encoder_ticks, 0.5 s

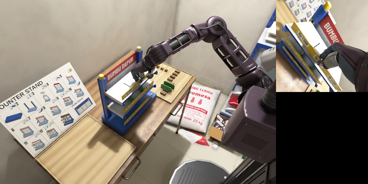R joints 125 17 -118 92 89 -65 64, 554 -17 273, -4 -16 -99, 99 13 -6, 0, tips 13 33 105, 18 45 106, 3 43 105, -11 40 102, -23 40 92. Torso joints 574. Base. Camera 216 550 873, 36 -60 -72, -85 -52 0
3471,2242,705,3097,3058,1307,2777,0,13,33,105,18,45,106,3,43,105,-11,40,102,-23,40,92,574,0,0,2048

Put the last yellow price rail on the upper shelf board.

3490,2241,684,3131,3030,1328,2827,0,12,44,100,17,38,103,3,40,104,-10,38,102,-23,40,92,574,0,0,2048
